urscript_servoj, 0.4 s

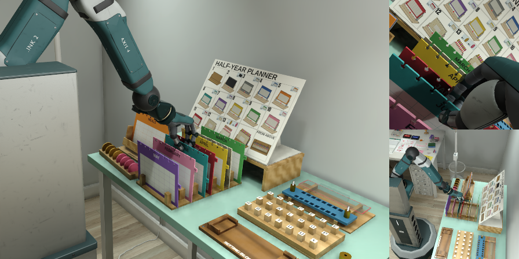R joints 91 28 124 -20 0, 67 -545 144, 0 -19 -98, -1 -98 19, 8, tips 15 35 124, 21 59 125, 4 58 125. Torso joints 674. Base. Camera -790 163 603, 71 -62 -34, -64 -76 5
servoj([1.5853, 0.4852, 2.1591, -0.3410, 0.0007])
rq_move(233)
set_thumb([0.015, 0.035, 0.124])
set_index([0.021, 0.059, 0.125])
set_middle([0.004, 0.058, 0.125])
set_torso([0.674])
set_base([0.000, 0.000, 0.0000])

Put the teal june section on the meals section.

servoj([1.5848, 0.4867, 2.1585, -0.3412, 0.0011])
rq_move(254)
set_thumb([0.015, 0.039, 0.124])
set_index([0.021, 0.054, 0.125])
set_middle([0.004, 0.053, 0.125])
